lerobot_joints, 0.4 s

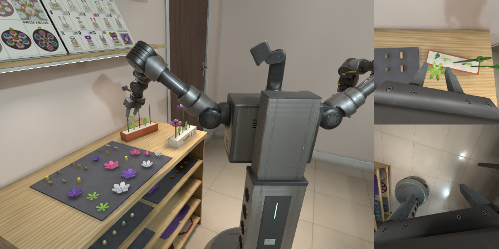R joints -5 128 3 117 -68 31 127, 360 -520 184, 0 0 -100, 0 -100 0, 110. L joints 5 132 -30 113 -42 5 -20, 372 681 176, 32 34 -89, 73 -68 0, 43. Torso joints 602. Base. Camera -932 370 654, 92 -1 -38, -1 -100 1
{"right_j1.pos": -5.0, "right_j2.pos": 127.6, "right_j3.pos": 3.4, "right_j4.pos": 117.5, "right_j5.pos": -68.2, "right_j6.pos": 31.4, "right_j7.pos": 126.6, "right_grip.pos": 100, "left_j1.pos": 5.5, "left_j2.pos": 132.4, "left_j3.pos": -30.1, "left_j4.pos": 113.0, "left_j5.pos": -41.7, "left_j6.pos": 4.9, "left_j7.pos": -19.8, "left_grip.pos": 39, "t1.pos": 601.5, "forward.pos": 0.0, "left.pos": 0.0, "turn_left.pos": 0.0}

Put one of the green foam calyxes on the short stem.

{"right_j1.pos": -4.9, "right_j2.pos": 127.6, "right_j3.pos": 3.3, "right_j4.pos": 117.5, "right_j5.pos": -68.2, "right_j6.pos": 31.4, "right_j7.pos": 126.5, "right_grip.pos": 100, "left_j1.pos": -0.5, "left_j2.pos": 130.1, "left_j3.pos": -26.8, "left_j4.pos": 103.9, "left_j5.pos": -40.9, "left_j6.pos": 7.7, "left_j7.pos": -23.2, "left_grip.pos": 38, "t1.pos": 601.5, "forward.pos": -0.1, "left.pos": 0.0, "turn_left.pos": 0.0}
